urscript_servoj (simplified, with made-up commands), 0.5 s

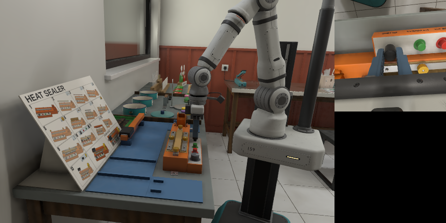R joints 45 11 136 0 33 24, 309 -245 869, 0 0 -100, 93 36 0, 21. Torso joints 428. Base. Camera 1154 49 1201, -86 -43 -27, -45 89 3
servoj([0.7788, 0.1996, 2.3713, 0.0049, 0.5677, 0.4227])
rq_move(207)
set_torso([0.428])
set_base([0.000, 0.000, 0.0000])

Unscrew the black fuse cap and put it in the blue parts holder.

servoj([0.7788, 0.1947, 2.3789, 0.0056, 0.5616, -0.7030])
rq_move(254)
set_base([0.000, 0.000, -0.0001])
